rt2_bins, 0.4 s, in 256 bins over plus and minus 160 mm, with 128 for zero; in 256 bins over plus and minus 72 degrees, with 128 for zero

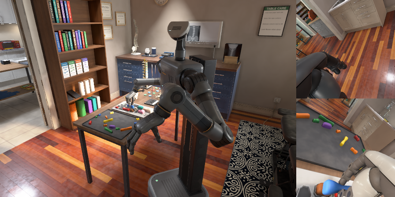R 255 -579 75, 6 4 -100, 95 29 6, 0, tips 16 33 123, 24 56 124, 6 45 64, -14 42 56. L 422 455 399, 0 0 -100, -100 0 0, 96, tips 17 13 122, 29 -106 123, 6 -107 125, -18 -107 121. Base. Camera 586 1006 833, -28 -87 -39, -95 31 -1

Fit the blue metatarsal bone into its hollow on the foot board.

0 76 70 119 128 128 123 253 128 128 128 128 128 128 128 128 128 128 128 128 128 128 128 128 128 128 0 128 128 128 128 128 128 128 128 128 128 128 128 128 128 128
